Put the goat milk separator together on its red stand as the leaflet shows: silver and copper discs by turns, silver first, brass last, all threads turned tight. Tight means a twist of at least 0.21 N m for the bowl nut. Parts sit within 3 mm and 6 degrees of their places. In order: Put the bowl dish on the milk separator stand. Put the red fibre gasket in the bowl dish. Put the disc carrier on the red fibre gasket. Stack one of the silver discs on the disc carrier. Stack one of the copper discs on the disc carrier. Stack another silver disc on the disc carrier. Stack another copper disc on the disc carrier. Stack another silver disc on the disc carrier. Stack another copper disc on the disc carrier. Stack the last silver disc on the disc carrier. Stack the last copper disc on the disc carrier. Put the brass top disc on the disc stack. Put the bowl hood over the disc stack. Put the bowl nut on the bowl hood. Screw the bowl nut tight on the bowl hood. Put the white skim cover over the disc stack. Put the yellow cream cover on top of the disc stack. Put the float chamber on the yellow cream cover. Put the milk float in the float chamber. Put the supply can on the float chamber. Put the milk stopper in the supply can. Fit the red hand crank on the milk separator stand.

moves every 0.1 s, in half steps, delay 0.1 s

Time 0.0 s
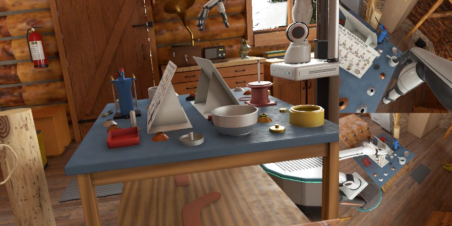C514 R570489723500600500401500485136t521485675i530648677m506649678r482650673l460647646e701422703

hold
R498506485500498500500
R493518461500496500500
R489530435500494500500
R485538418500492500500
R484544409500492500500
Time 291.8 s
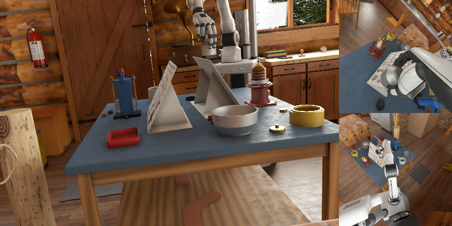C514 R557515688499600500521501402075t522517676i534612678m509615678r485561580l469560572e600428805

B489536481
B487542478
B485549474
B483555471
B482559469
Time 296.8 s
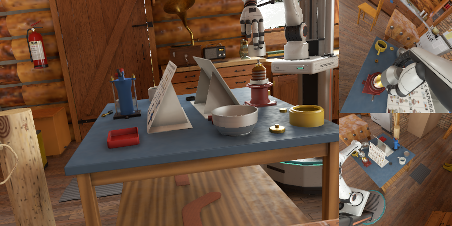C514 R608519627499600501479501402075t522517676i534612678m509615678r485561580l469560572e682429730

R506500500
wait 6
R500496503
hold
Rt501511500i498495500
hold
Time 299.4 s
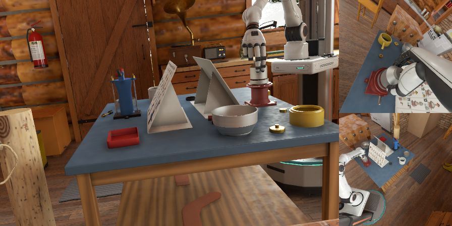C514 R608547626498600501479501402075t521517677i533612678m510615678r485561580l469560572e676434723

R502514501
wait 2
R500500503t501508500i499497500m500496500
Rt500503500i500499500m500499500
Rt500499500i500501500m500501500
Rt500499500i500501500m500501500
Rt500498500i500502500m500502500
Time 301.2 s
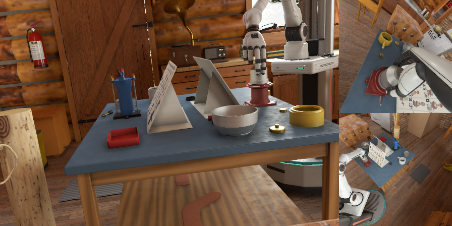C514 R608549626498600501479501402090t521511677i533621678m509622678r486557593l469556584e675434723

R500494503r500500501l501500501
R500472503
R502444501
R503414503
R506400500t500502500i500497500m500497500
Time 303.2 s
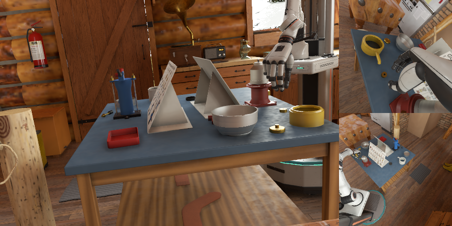C514 R621571583501600501426501433043t522534677i533599678m509598678r486557594l469555585e679456691

R494566474497510500500l501500500
R496540486496506502500
R497520495
R498510499499502502500
R499502502
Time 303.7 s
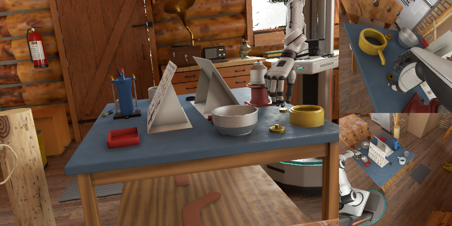C514 R620582578501600500422501438043t522534677i533599678m509598678r486557594l470555585e678465685

hold
R500500503
hold
hold
hold
R500514503
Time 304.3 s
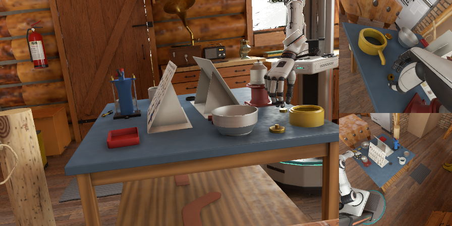C514 R620582578500600500422500438043t522534677i533599678m509598678r486557594l470555585e678465685

R500528503
R500530503
R500518503
R500508503
R500502503
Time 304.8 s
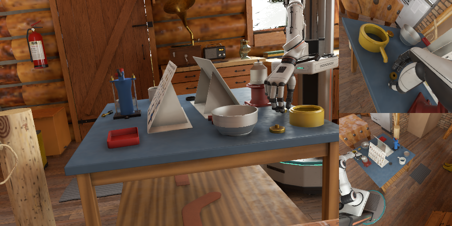C514 R620589579500600500422501438043t522534677i533599678m509598678r486557594l470555585e677468683

hold
Rt500503500i500498500m500497500
Rt500505500i500495500m500495500
Rt500505500m500495500
Rt500505500i500495500m500495500
Rt500504500i500495500m500495500
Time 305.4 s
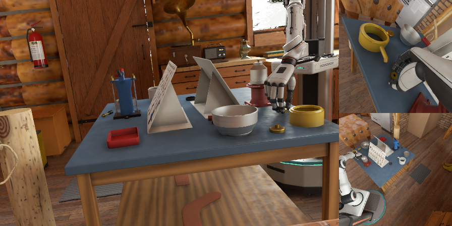C514 R620589578500600500422500438032t522540677i533594678m509593678r486557594l470555585e677468683

Rt500504500i500495500m500495500
Rt499504500i500495500m500495500
Rt499500500i500495500m500500499
Ri500495500m500500499
Rt500502500i500499500m500498500
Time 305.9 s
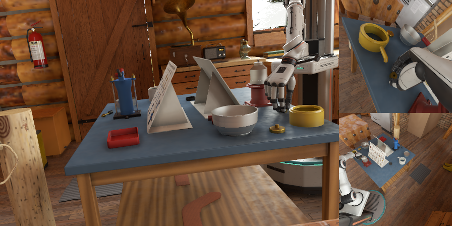C514 R620589578500600500422500438024t521543677i534587678m509589678r486557594l470555585e677468683

Rt501511498i499498499m500495499r500500498l500500498
Rt502517496i499495498m500492498r500500496l501500496
Ri499494498m500493497r500500496
Rt501515496i499493498m500492497r500500496l501501496
Rr500500496l501501496
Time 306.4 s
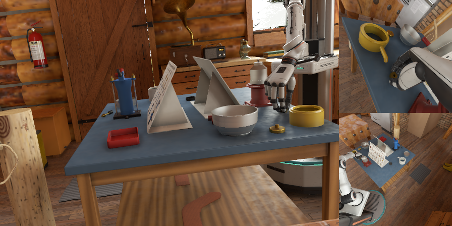C514 R620589578500600500422500438021t522545677i534586678m509588678r486557590l470556581e677468683

Rr500500496
Rt501516496m500491497r500501496l500501497
R502494501i499493498r500501496l500501497
R502480501t501517495r499501496l500501497
R502460504500498500500m499491496r499501496l500501497
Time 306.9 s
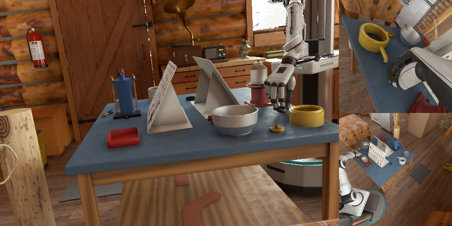C514 R620588578500600500422501438021t522545677i534585678m509588678r486558584l470558575e677467684

R503432515500490500500i498492498m499490496
R506414526500480500500t502518494i498491497r500502498l500501498
R507406535500472500500t502520494m500489495l500501499
R509410539500468500500i498490497r500502499
R509414539501466498500r499502499
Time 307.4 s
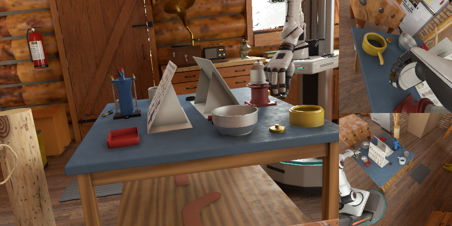C514 R622569584499600500433499426020t522545677i534585678m509588678r486560580l469559572e679451695

R506418539501466498500
R506420536501468498500
R504424538503468497500
R504424538503466497500
R500422540501464496500
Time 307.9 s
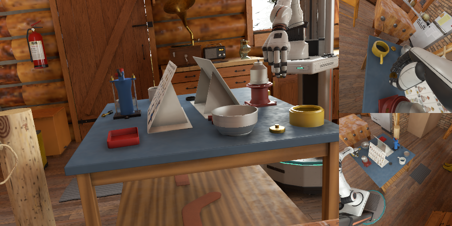C514 R623550593498600500456500410020t522545677i534585678m509588678r485561579l469559572e680441706

R497420543500460497500
R496418547500456497500
R494430550501452496500
R486442554503446497500
R479464555503442497500
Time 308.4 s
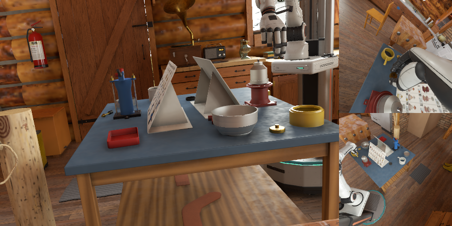C514 R622528606498600500499500400020t522545677i534585678m509588678r485561579l469559572e678435718

R476482556503442497500
R471496555503444497500
R467498553503444497500
R461504551503444497500
R460510547503446497500
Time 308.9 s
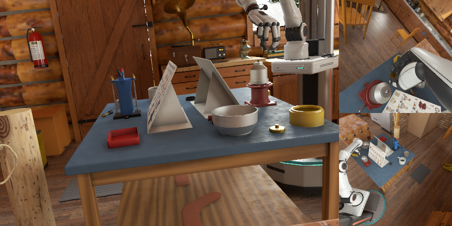C514 R615524620498600499551501414020t522545677i534585678m509588678r485561579l469559572e667442716

R467512535503456497500
R478512523503468497500
R487510515504482498500
R492508512
hold
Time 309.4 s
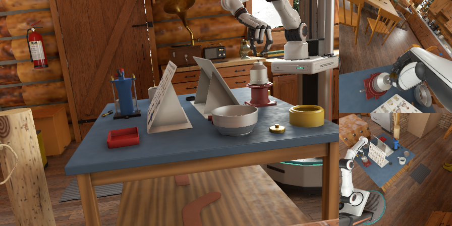C514 R608527626499600499575501433020t522545677i534585678m509588678r485561579l469559572e659450712

hold
R499498502
hold
hold
R502498504
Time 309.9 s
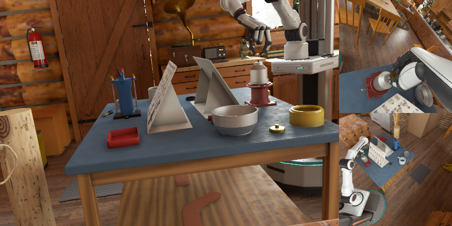C514 R608528627499600500575501434020t522545677i534585678m509588678r485561579l469559572e658451712

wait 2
R500510503
R500522503
R500526503
R503520503498500499500
R503512503m499488495
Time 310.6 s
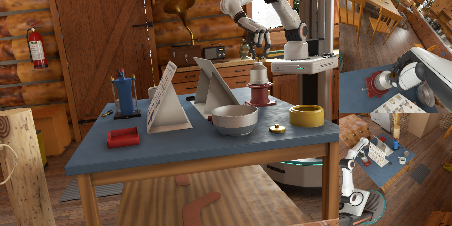C514 R608533627499600500575501434020t522545677i534585678m509588678r485561579l469559572e657451712

hold
hold
R503502503500522500500
R503502503500548500500
R503502503500566500500
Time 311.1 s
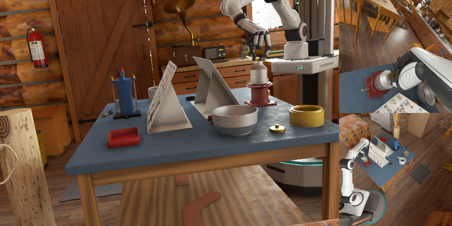C514 R608533627500600500567500425020t521544677i533584678m509587678r485561579l469559572e660447715

R503502503500580500500
R503502503499584502500
R505502504497582503500
R506502502497572503500
R506502502499562502500
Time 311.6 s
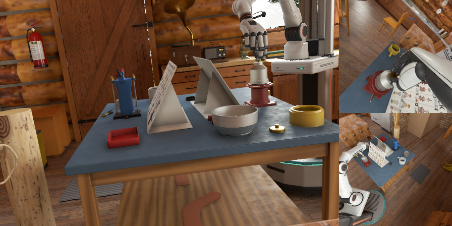C514 R608533627501600501507501400020t521545677i533584678m508587678r485561579l469559572e673435724

R505502504500554503500
R505502504500550503500
R505502504500542503500
R503502503502536501500
R505502504502536501500
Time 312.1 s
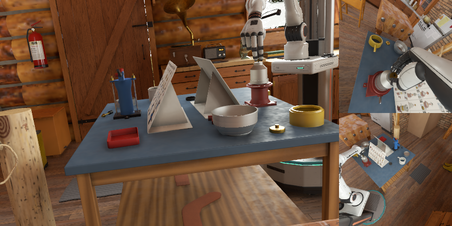C514 R608534626501600500457500410020t521545677i533585678m508588678r485561579l469559572e683429728

R505502504502536501500
R505504504500538500500
R506504502500538500500
R504502501502536501500t503516495i499493497m500490496
R503502503502522501500t501506499i500497499m500496499
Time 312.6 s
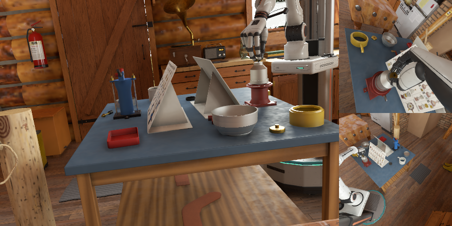C514 R608534626501600499426500432020t520545677i534585678m508588678r485561579l469559572e687428728

R503502503502508501500t500499500i500501500m499500500
Rt500499500m500501500
Rt500498500i499502500m500501500
Rt501498500i500502500m500502500
Rt501495500i500506500m500504500r500499501l500499501
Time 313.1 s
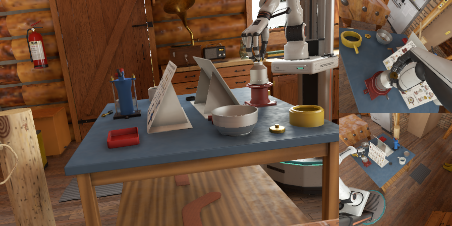C514 R608534626500600500422500438025t520543677i533587678m508591678r485561579l469559572e687428727

Rt501491500i500513500m501511499r500498506l501498505
Ri500511500m501511499r500498505l500498504
Ri500506500m500504500r500498509l501498507
Ri500501500l501499505
Rm500498500r500499506l501500504
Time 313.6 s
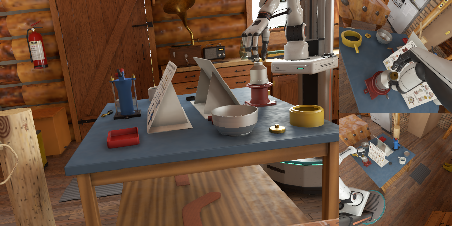C514 R609534626500600500422500437046t521534677i534600678m509601678r486558588l469556579e687428727

Rl501500502
Rr500500503l500500502
Rl500500502
Rl500499502
Rl501499501
R500498500
R497496479
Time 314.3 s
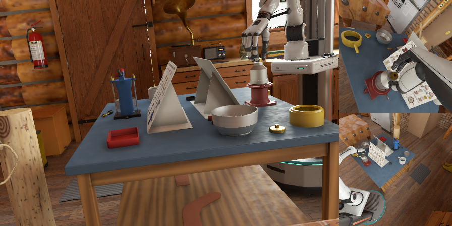C514 R608534626500600500422500437045t521533677i534600678m509600678r486557594l470555584e687428727

R489496454
R478498452
R466498466
R458496490
R454496513t498502499
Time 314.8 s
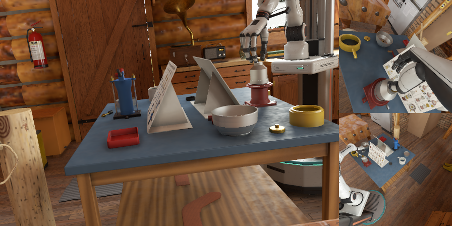C514 R602534616501600501422501438046t526532677i534600678m509600678r486557594l470555584e681433719

R466496537t495502499
R480498551t489502499
R505498555500500500500t487494501
R533504544t490488502
R548502521t496485503
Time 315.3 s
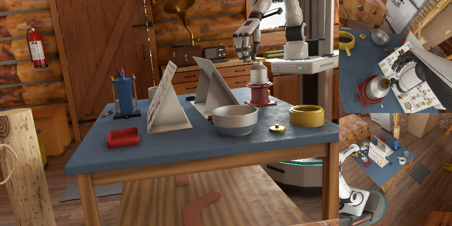C514 R599533626500600500421500438039t515540675i534600678m509600678r486557594l470555584e683430725

R549502495t501488502
R535498472t503494501
R516500461t504500500
R491500461t504504500
R472498468t504506499
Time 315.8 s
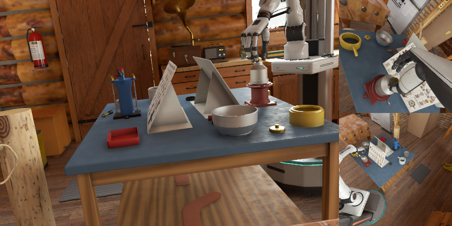C514 R606534618501600501421501438051t520527677i534600678m509600678r486557594l470555584e684432721

R460496492t502507499
R456496515t499507499
R466496537
R480498551t490502500
R507500553t489495501
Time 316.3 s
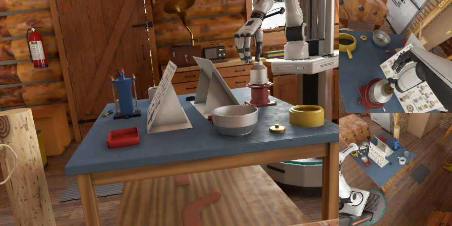C514 R597533621501600500421500438034t526545675i534600678m509600678r486557594l470555584e681433721

R532504543t491489502
R548500521t496484502
R551502496t502485502
R538500472t505491501
R517500459t505496501
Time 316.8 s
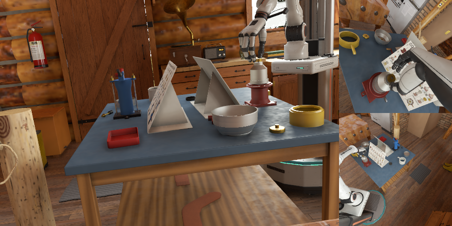C514 R606534623500600500421500438050t517529677i534600678m509600678r486557594l470555584e686430725

R493498459t504503500
R471498470t502505500
R460498492t501506499
R456498515t498506499
R466496537t496505499
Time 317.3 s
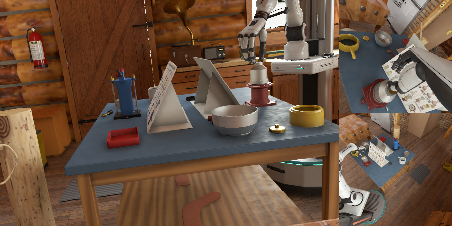C514 R600534616501600501421501438046t530533677i534600678m509600678r486557594l470555584e680434719

R481496552t489503500
R507498553t488495501
R532504543t491488502
R547502519t497485502
R551502496t502486502
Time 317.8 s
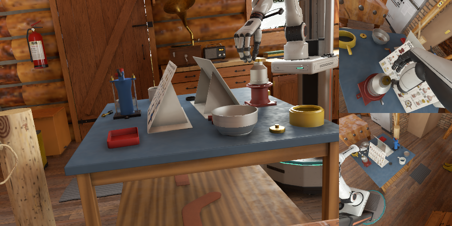C514 R600534626500600500421500438040t514539675i534600678m509600678r486557594l470555584e683430725

R536500473t505492501
R516500461t505497501
R491500461t504503500
R474496469t503506500
R460496492
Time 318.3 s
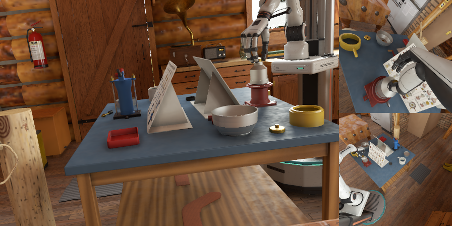C514 R604534616501600501421501438050t523529677i534600678m509600678r486557594l470555584e683433720

R456498515t499506499
R466498537t495504499
R481498550t489502499
R507498553t488495500
R533504544t491489501
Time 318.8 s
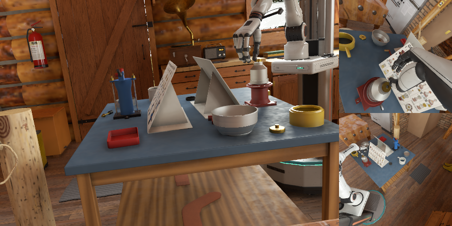C514 R597534623501600500421500438032t520546674i534600678m509600678r486557594l470555584e681432723

R555502529t496485503
R566502512t502485503
R546498502t504493502
R517498502t505500500
Rt504504500
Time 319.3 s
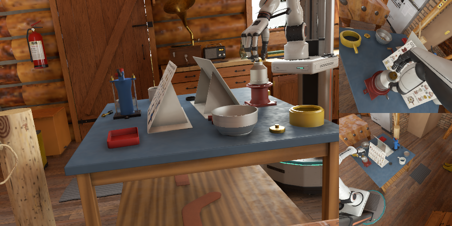C514 R608534626500600500421500438049t519529677i534600678m509600678r486557594l470555584e688428727

hold
R500496500
R497496479
R491494452
R479496450
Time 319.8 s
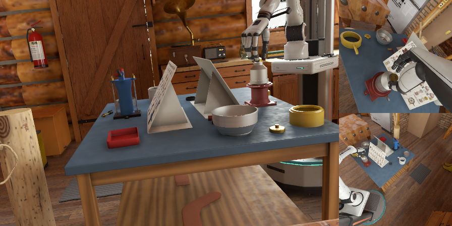C514 R607534621501600500422501438046t521533677i534600678m509600678r486557594l470555584e685430724

R468496464
R458498490
R454498513t498502499
R466498537
R481498552t490500499
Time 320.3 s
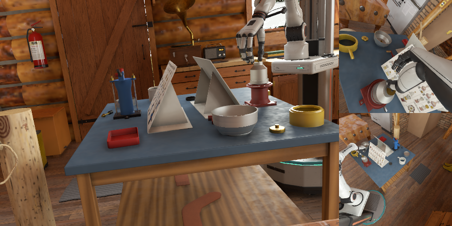C514 R598534618501600500421501438038t529540675i534600678m509600678r486557594l470555584e680434720

R507498553t488493501
R532502546t491488502
R547506522t495484503
R549506498t500487502
R535500472t503494501
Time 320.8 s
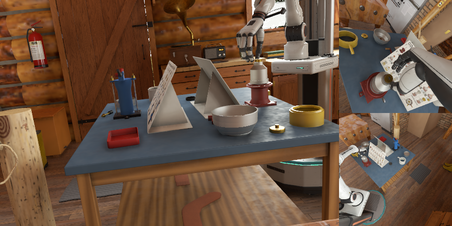C514 R605534625500600500421500438049t516530677i534600678m509600678r486557594l470555584e685429726

R516500461t504500500
R491500461t504504500
R472498471t503506500
R460496492t502507499
R454496513t499507499
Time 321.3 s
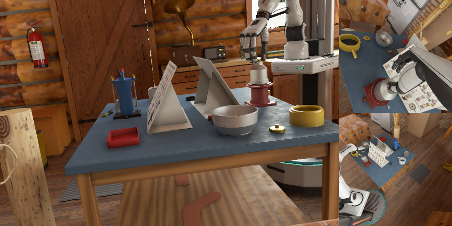C514 R602534616501600501421501438048t525531677i534600678m509600678r486557594l470555584e681433719

R464496535t496506499
R480498551t489504499
R505498555t488496500
R532502543t491490502
R547504519t495486503
